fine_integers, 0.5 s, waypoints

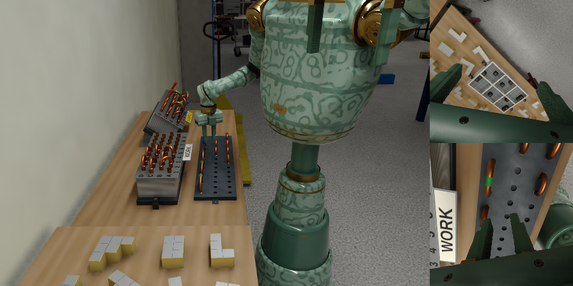R 197 -360 138, 0 0 -100, -99 16 0, 27. L 414 413 636, 0 0 -100, -1 100 0, 110. Base. Camera 848 739 727, -47 -77 -43, -85 53 -2
19722,-35964,13845,-20365,23918,25,2664,41358,41340,63641,-165,31377,21,11000,0,0,0

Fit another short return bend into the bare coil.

10619,-35456,6570,-15390,27411,5,2664,41374,41356,63634,-164,31377,28,11000,-5,0,0
